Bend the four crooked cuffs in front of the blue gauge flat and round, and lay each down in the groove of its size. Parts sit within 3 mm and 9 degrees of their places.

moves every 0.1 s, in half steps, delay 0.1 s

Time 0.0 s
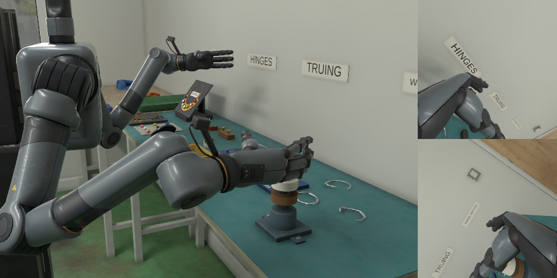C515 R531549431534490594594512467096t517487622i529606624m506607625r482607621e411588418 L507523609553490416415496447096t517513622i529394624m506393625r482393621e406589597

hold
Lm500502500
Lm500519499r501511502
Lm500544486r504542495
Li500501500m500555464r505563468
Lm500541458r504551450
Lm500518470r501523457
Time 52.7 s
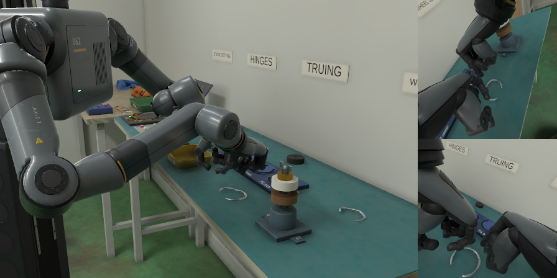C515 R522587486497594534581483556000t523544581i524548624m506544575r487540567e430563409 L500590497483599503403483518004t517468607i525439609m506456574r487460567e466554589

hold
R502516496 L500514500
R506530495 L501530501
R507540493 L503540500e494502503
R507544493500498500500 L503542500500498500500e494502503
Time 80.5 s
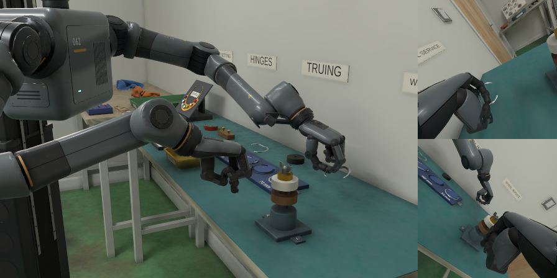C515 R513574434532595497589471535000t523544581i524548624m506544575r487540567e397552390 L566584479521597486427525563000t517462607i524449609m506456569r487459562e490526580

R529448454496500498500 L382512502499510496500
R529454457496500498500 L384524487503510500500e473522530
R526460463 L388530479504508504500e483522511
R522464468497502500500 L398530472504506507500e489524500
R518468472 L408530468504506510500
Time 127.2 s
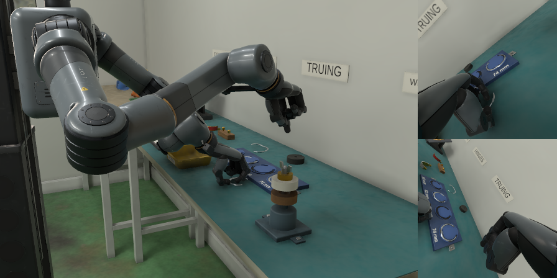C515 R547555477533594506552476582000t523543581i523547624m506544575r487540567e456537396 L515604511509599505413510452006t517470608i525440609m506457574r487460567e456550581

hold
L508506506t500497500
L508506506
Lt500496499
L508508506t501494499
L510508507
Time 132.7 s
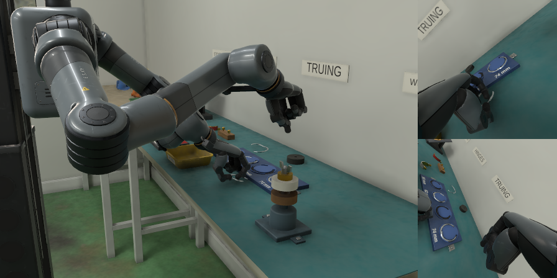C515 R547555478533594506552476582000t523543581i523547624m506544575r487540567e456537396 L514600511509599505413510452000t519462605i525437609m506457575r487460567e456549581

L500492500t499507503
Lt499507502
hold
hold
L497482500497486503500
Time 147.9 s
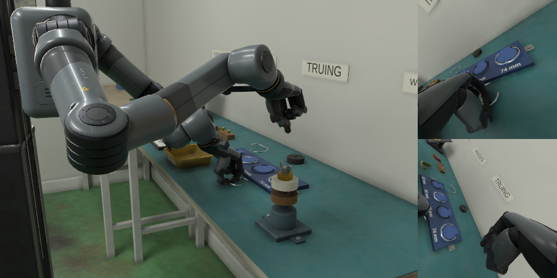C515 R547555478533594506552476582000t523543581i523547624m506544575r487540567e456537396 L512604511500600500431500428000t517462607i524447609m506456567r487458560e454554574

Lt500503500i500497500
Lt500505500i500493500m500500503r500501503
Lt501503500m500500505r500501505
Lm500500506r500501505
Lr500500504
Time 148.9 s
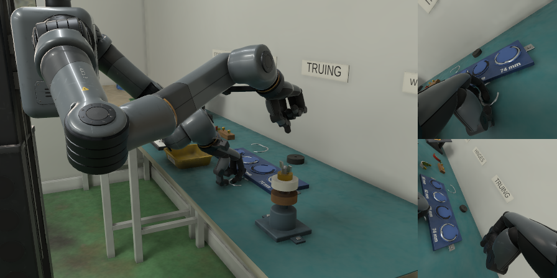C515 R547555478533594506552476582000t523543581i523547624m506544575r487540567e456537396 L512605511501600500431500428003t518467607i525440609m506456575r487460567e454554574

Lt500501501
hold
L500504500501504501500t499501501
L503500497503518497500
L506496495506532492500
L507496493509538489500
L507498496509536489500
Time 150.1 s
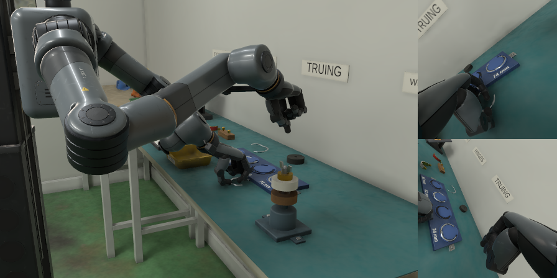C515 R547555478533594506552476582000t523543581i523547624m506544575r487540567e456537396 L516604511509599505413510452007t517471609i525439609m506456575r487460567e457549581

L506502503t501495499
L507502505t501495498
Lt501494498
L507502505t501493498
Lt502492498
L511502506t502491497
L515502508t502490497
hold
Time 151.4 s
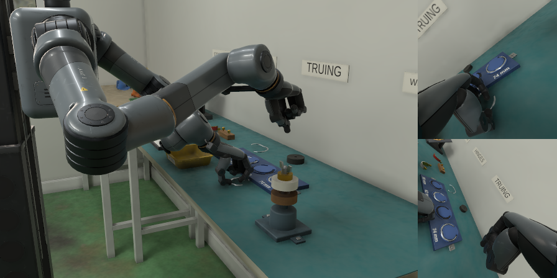C515 R547555477533594506552476582000t523543581i523547624m506544575r487540567e456537396 L516604511509599505413510452007t517471609i525439609m506456575r487460567e456549581

hold
Lt503485493
hold
hold
L500500500t503488494i500498500
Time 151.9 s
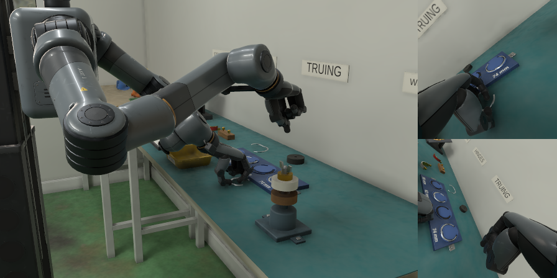C515 R547555477534594506552476582000t523543581i523547624m506544575r487540567e456537396 L516604510509599505413510452005t517469608i525439609m506456575r487460567e456549581

L490498495
L493496495
L497488500t501496497
L501460501t500499499
L501438501t499502501e512480508
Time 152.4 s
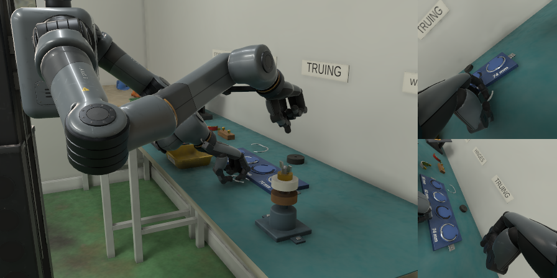C515 R547555478533594506552476582000t523543581i523547624m506544575r487540567e456537396 L514600510509599505413511452000t520460603i525437609m506456575r487460567e456549581

L500454500t498507504
Lt498509504
hold
Lt499505502
hold
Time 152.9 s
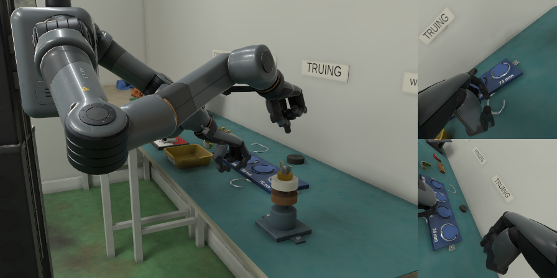C515 R547555478533594506552476582000t523543581i523547624m506544575r487540567e456537396 L514594510509599505413510452006t517469607i525437609m506456575r487460567e458547581

L500502500t500499501
L502514496t500498500i500502500
L503526494
L505534493
L503536494
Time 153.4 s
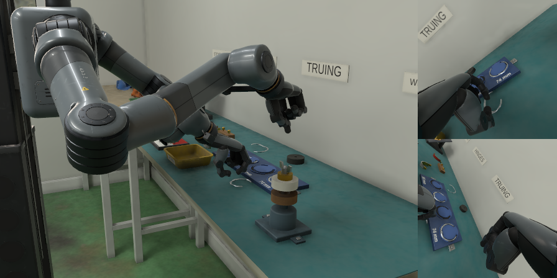C515 R547555478533594506552476582000t523543581i523547624m506544575r487540567e456537396 L515600508509599505413510452004t517468608i525439609m506456575r487460567e457548579

L502530496500502500500
L501522499
L507512505
L511502506
L515500508
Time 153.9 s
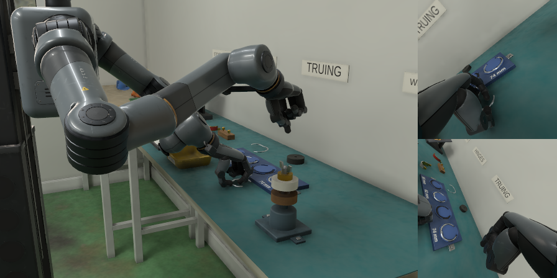C515 R547555478533594506552476582000t523543581i523547624m506544575r487540567e456537396 L516604508509599505413510452005t517469608i525439609m506456575r487460567e457549579

L514500509
L512500508
L511502509t501495499
hold
L511504509t502492498
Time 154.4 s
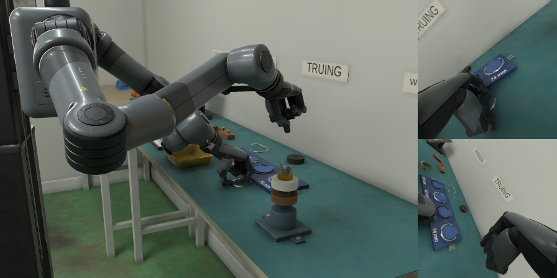C515 R547555477534594506552476582000t523543581i523547624m506544575r487540567e456537396 L518604509509599505412510453009t516474609i525439609m506456575r487460567e457549579

R503502503 L515504510t502491497e507492502
L518504513t502489497
Lt502488496
Lt502486495
L511506509
L508506509t503484494
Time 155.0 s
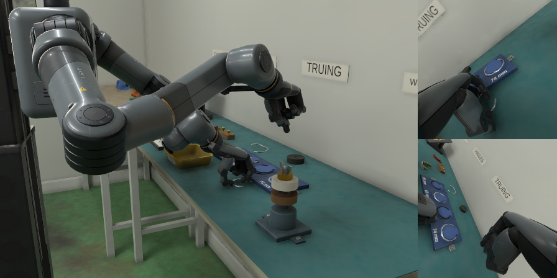C515 R547555477534594506552476582000t523543581i523547624m506544575r487540567e456537396 L518603509509600504412510453011t516475610i525439609m506456575r487460567e458548579

L508504509t503483494
L508504509t503483493
R503502500 Lt503483493
L511502509t503483493
R504502502 Lt503483493
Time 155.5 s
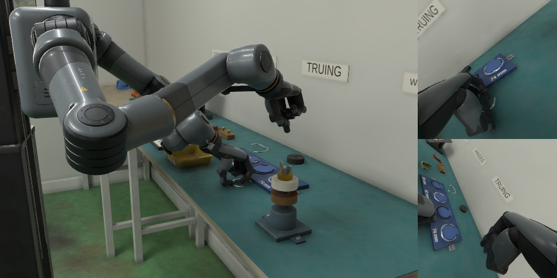C515 R547555477534594506552476582000t523543581i523547624m506544575r487540567e456537396 L517604509509600504412510453008t517472609i525439609m506456575r487460567e457549579

Lt503482492
hold
L518502513t503483494
L523500516t503483494
L523500516
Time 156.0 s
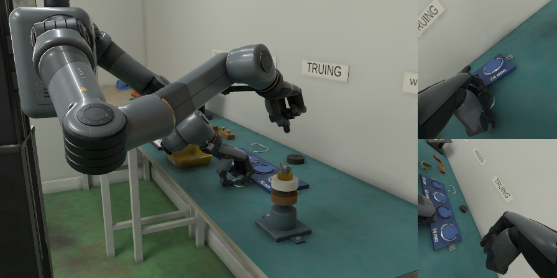C515 R547555477534594506552476582000t523543581i523547624m506544575r487540567e456537396 L518604509509600504412510453008t517472609i525439609m506456575r487460567e457548579

L519504515
L510504510t502481492
L500502508t502481492
L500502508
hold
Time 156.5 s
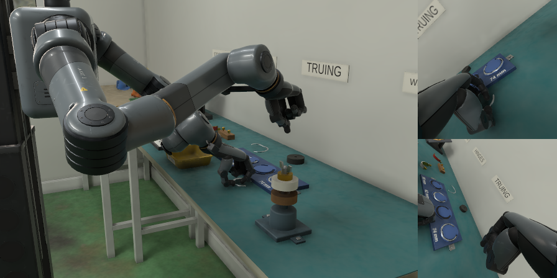C515 R547555477533594506552476582000t523543581i523547624m506544575r487540567e456537396 L517604508509600504412510453002t519466608i525439609m506456575r487460567e457549579

Lt500487494
Lt500488494
R503496503 L510500510t499491495i500498500
R503464503 L500500503t499493495
R503430503 L490500495
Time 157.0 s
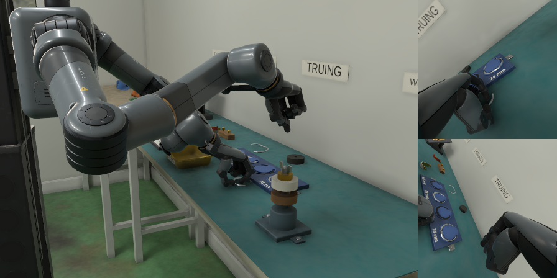C515 R547552477534594506552476582000t523543581i523547624m506544575r487540567e457536395 L516604508509599505413510453000t517464606i525438609m506456575r487460567e457549578

R501432501 L490496495t500496497
R499450501 L496490498t500500499
R500472500 L499480499t500503501
L501472501t500508503e508488506
L505464517t500508504e508484520
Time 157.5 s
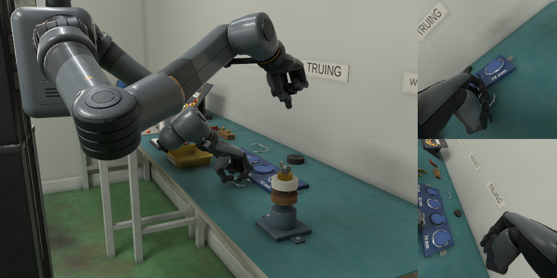C515 R547540478533594506552476582000t523543581i523547624m506544575r487540567e460531395 L515600508509599505413511452000t517463605i525437609m506456575r487460567e457548579

R500500500 L507458537500500497500t500507503e501484537
L512454566502500493500e493480558
L516452586503500492500e486474573
R499500501 L520452596503500492500e478470580
L522454600502500490500e471466581
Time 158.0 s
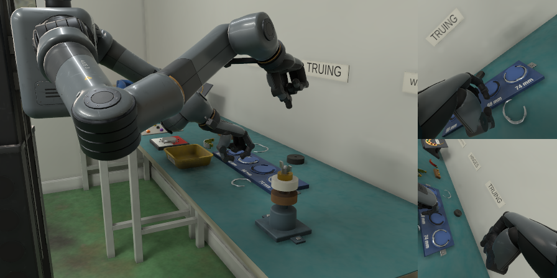C515 R547540478533594506552476582000t523543581i523547624m506544575r487540567e460531395 L520587526515599506413516453007t517470608i525437609m506456575r487460567e455542595

L521454603502500490500e466464581
L520456604503500492500e460462575
L520456604503500492500e456460570
L520458604502500490500e452458566
L520458604502500490500e450456560
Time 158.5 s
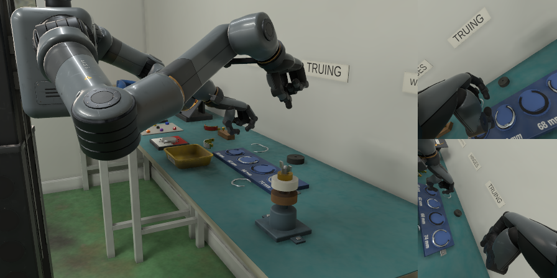C515 R547540478533594506552476582000t523543581i523547624m506544575r487540567e460532395 L526575555524597508415525453007t517470608i525437609m506456575r487460567e443531616

L521456603502500490500e448454553
L521456603503500492500e447454546
L521458606503498492500e447454540
L521458603502498493500e451454535
L520460598502500493500e451458529
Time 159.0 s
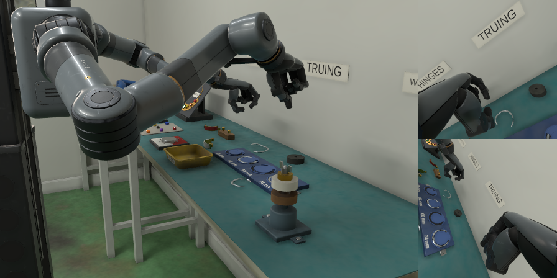C515 R547540478533594506552476582000t523543581i523547624m506544575r487540567e460531395 L532564584531595510418532453007t517470608i525437609m506456575r487460567e429518628

L518462587502500493500e460462521
L515466576502500496500
L512472560500500497500
L510480543500500497500
L505490523
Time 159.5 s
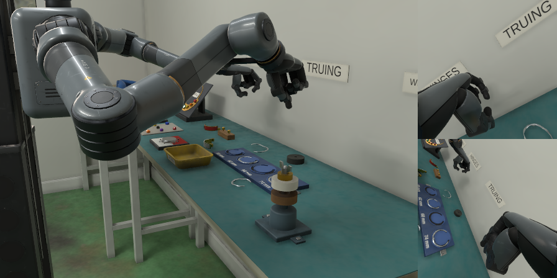C515 R547540478533594506552476582000t523543581i523547624m506544575r487540567e460531395 L536555603535593510419535454007t517470608i525437609m506456575r487460567e421510632

L501496507
hold
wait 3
R500498500
hold
hold
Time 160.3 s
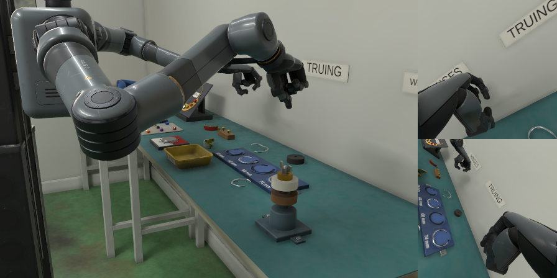C515 R547540478533594506552476582000t523543581i523547624m506544575r487540567e460531395 L537555603535593511419536454007t517470608i525437609m506456575r487460567e421510632

hold
Rt500501502i500504501
Rt499499516i501518504
Rt497482537i504538505
Rt494453539i505549500
Rt495449524i504543496
Rt497462505
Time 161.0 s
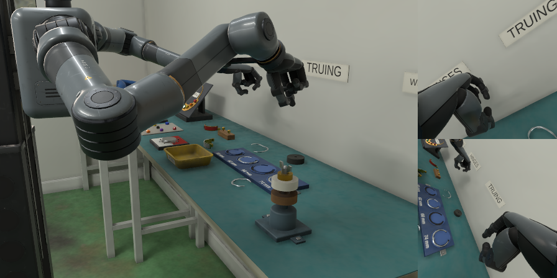C515 R547540478533594506552476582034t518515622i527587628m506544575r487540567e460531395 L537555603535593511419536454007t517470608i525437609m506456575r487460567e421510632

Rt499483498
Rt500493498
hold
hold
hold
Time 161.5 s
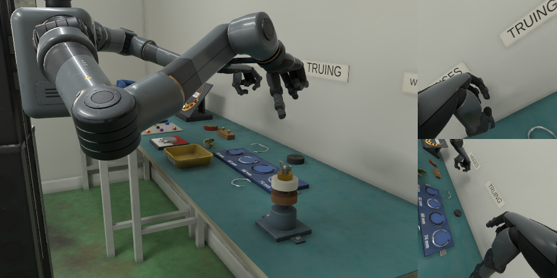C515 R547540478533594506552476582071t517487622i529605624m506544575r487540567e460531395 L537555603535593511419536454007t517470608i525437609m506456575r487460567e421510632

hold
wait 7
R499508514501510504500t500512502i499495501
R500516530504522510500t500517500i499489501
R499518537509532513500t500517496i499489501
R497520535514540515500t500513490i499491499
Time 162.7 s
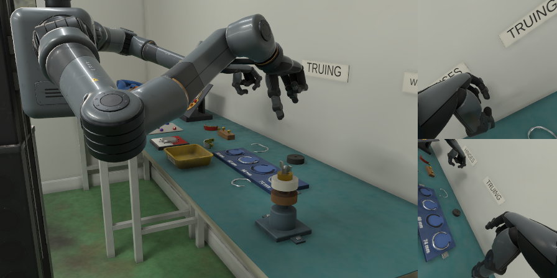C515 R547544484527596505568477570046t517505620i528593626m506544575r487540567e464534398 L537555604535593511419536454007t517470608i525437609m506456575r487460567e421510632

R494522532517544512500t500513486i499492493
R490524531518548508500t500511489i499490488
R489522529517550506500t500510494i499489485
R489522529515550505500t500509498i499490490
R487522531513552505500t500512499i499490495
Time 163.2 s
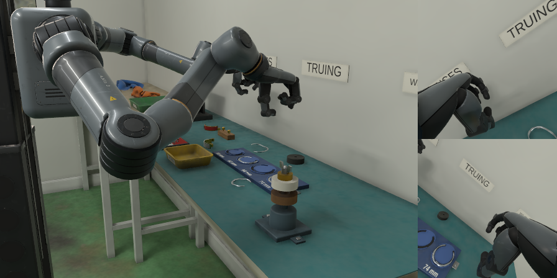C515 R545549491524597509591475532023t517521608i527577610m506544575r487540567e467546408 L537555603535593511419536454007t517470608i525437609m506456575r487460567e421510632

R487524531511552506500t500509500i499490499
R488524528511552506500i499489500
R486526526511552506500t501499499i500496498m500500499r500500499
R485526528505550512500t500493500i500499500m500500499r500501500
R486526529498546518500t500498500i500498500m500500501r500500501
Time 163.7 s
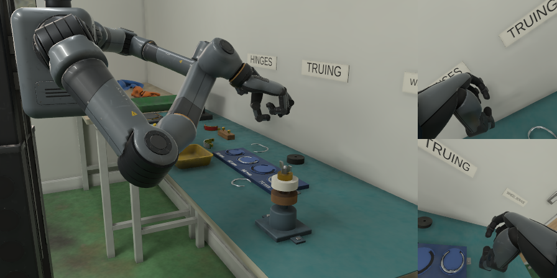C515 R541556499521597507596480482011t518527607i526566608m506544574r487540566e472555426 L537555603535593511419536454007t517470608i525437609m506456575r487460567e421510632

R489522524496534520500t500502500m500500501r500500501
R491516517497522517500t500504500
R492512515497516514500t500505498i499495498m500500499r500500499e520494533
R490508528498510513500t501512495i499488494m500500497r500500497e564424484
R485522519497516514500t500499500i500499500m500500499r500500499e584374452
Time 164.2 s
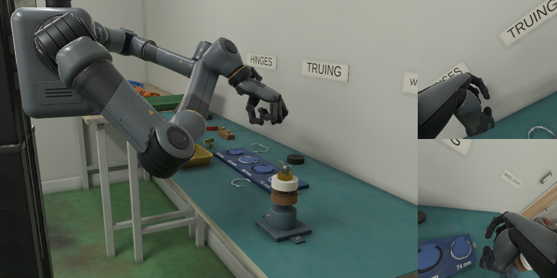C515 R538561506508600502592494462002t518533606i525558606m506544574r487540566e482550436 L537555603535593511419536454007t517470608i525437609m506456575r487460567e421510632

R473548514497522514500t499497502i500505503m500500501r500500501e547426483
R459566527500516511500t499495503e512492516
R449576533501508507500e495520521
R446578530i500501500
R448580518
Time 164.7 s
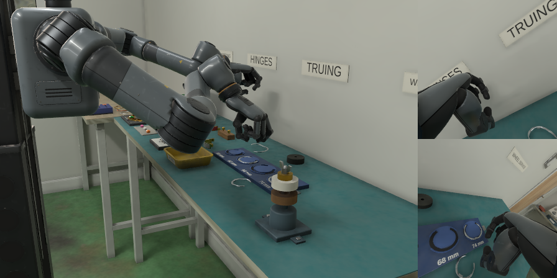C515 R526579512500600500587500450007t517530608i525563609m506544575r487540567e487544437 L537555604535593511419536454007t517470608i525437609m506456575r487460567e421510632

R455576504
R462566494
R469556490
R476544489e486510485
R485530490
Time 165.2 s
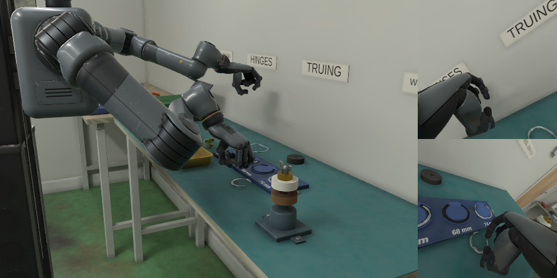C515 R517596511500600500587500450007t517530608i525563609m506544575r487540567e481551435 L537555603535593511419536454007t517470608i525437609m506456575r487460567e421510632

R492514494
R497504497
hold
hold
R501510499500498500500
R502522496
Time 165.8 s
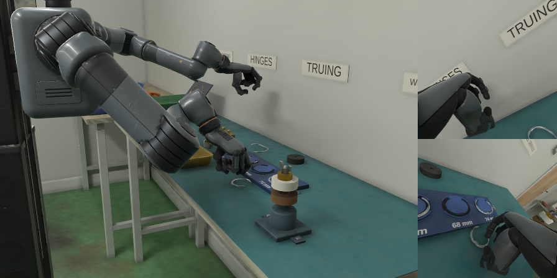C515 R516598510500600500587500451007t517530608i525563609m506544575r487540567e480552433 L537555604535593511419536454007t517470608i525437609m506456575r487460567e421510632

R502528496500496500500
R501526499
R501522499
R500516500
R500510500
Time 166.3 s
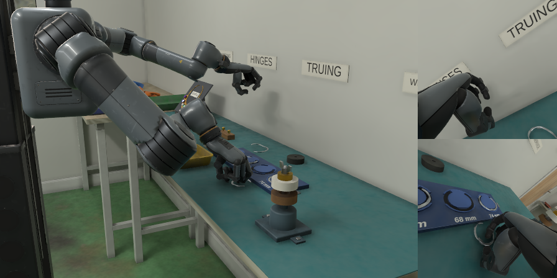C515 R516605510500600500588500453007t517530608i525563609m506544575r487540567e478553433 L537555603535593511419536454007t517470608i525437609m506456575r487460567e421510632

hold
hold
hold
Rt501505500i500496500
hold
Ri500496500
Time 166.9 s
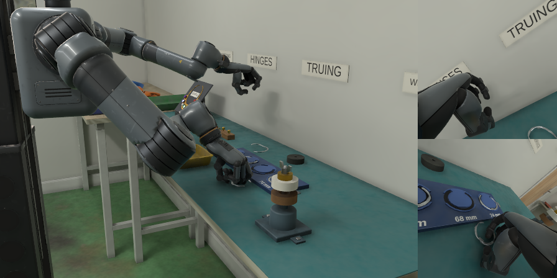C515 R516605510500600500588500453004t517532607i525561608m506544575r487540567e478553433 L536555603535593511419536454007t517470608i525437609m506456575r487460567e421510632

Ri500496501
R497504500t500502501i500496501
Ri500496500
Rt500503500i500495500
Rt500503500i500495500
Rt500503500i500495500
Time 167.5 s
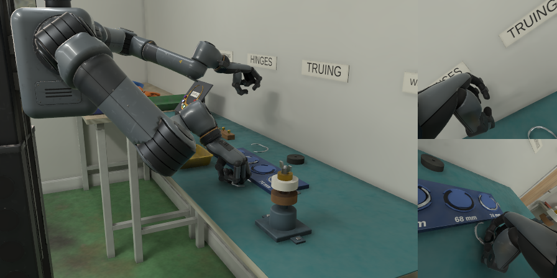C515 R516605510500600500588500453000t518536607i525555609m506544575r487540567e478553433 L537555603535593511419536454007t517470608i525437609m506456575r487460567e421510632

Rt500503500
Rt500499500i500500501
Rt500502499i500497498m500500499r500500499
Rt501505497i500494496m500500497r500500497
Rt501508496i499492495
Rm500500497r500500497
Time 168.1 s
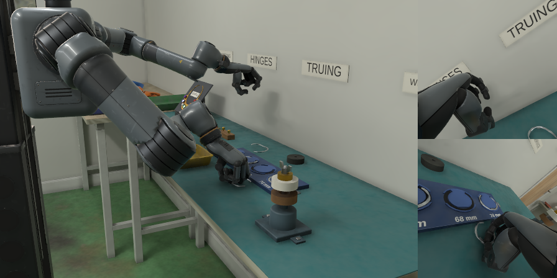C515 R516605510500600500588500453000t517538606i524552608m506544573r487540564e478553433 L537555603535593511419536454007t517470608i525437609m506456575r487460567e421510632

Rm500500497r500500497
Rt501504499i499495497m500500497r500500497
Rt501502500i500497499m500500497r500500497
Rr500501498
R497502500
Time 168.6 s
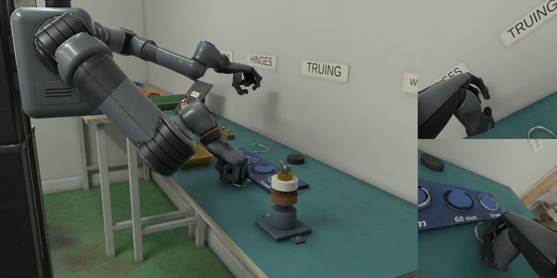C515 R516605510500600500588500452000t517538607i524552609m506544568r487541560e478553433 L537555603535593511419536454007t517470608i525437609m506456575r487460567e421510632

R497494500i500497498m500500501r500501501
R497486500i500496498
R500474500e509490498
R500470500e510488499
R500470500t501503499r500499501
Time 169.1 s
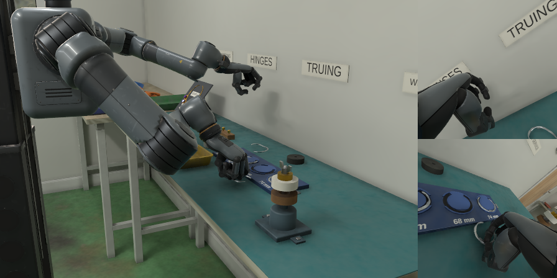C515 R516600510500600500588500453000t517538607i524552609m506544569r487542561e479551432 L537555603535593511419536454007t517470608i525437609m506456575r487460567e421510632

R500478500
hold
R500498500
hold
hold
R501480516503494494500
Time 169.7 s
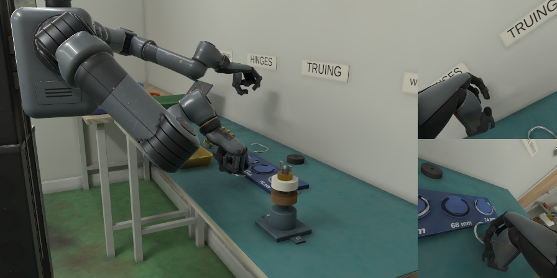C515 R516597510500600500588500452000t517538607i524552609m506544569r487541562e480551432 L537555603535593511419536454007t517470608i525437609m506456575r487460567e421510632

R500462533509486489500
R498464548516478479500
R499476564521468470500
R502484585517458471500e519484515
R505490602507450478500e530478538
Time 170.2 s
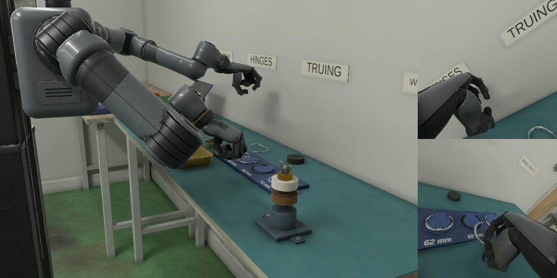C515 R517590526518597515596486476000t517538607i524552609m506544569r487541562e483548434 L537555603535593511419536454007t517470608i525437609m506456575r487460567e421510632

R505498615496446484500e532480555
R505504618490444490500e531478564
R507510611485446498500e531474569
R507516599480450508500e527470573
R505522579475460517500e521470570
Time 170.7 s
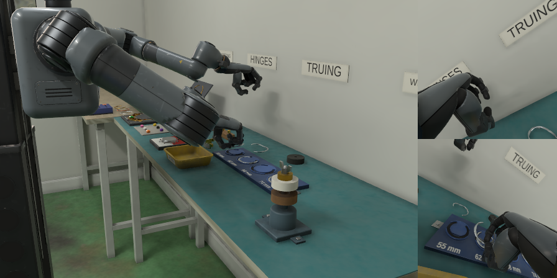C515 R519592556515598513595482527000t517538607i524552609m506544569r487541562e491541453 L537555604535593511419536454007t517470608i525437609m506456575r487460567e421510632

R505522558477470522500e515472563
R504526540484478518500
R503528524491486511500
R501518510497494506500
R500504503499498501500i500495497
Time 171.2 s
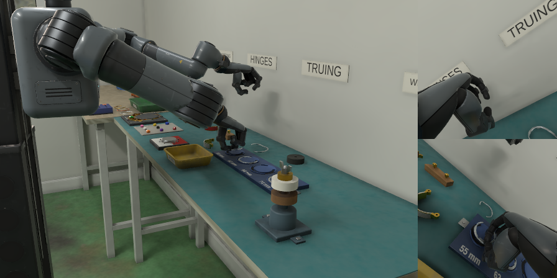C515 R519598565500600500590500544000t517538607i524552609m506544569r487541562e493538464 L537555604535593511419536454007t517470608i525437609m506456575r487460567e421510632

hold
hold
R508506500502478511500
R516510499505458520500
R514508498505470514500
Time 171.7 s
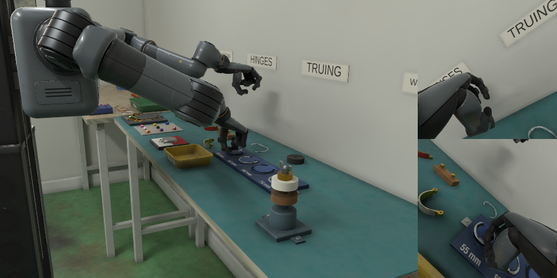C515 R521599566493600500581506558000t517538607i524552609m506544569r487541562e494536462 L537555604535593511419536454007t517470608i525437609m506456575r487460567e421510632

R507506499
R500508500
R497508500
hold
R501504499
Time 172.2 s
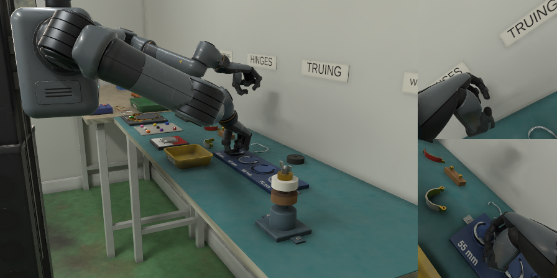C515 R521601566490600501578507562000t517538607i524552609m506544569r487541562e494536461 L537555604535593511419536454007t517470608i525437609m506456575r487460567e421510632

hold
hold
R501502499t502502500i500497498
R501500499t501501500i500499499
Rt500499500i500501500
R501496499
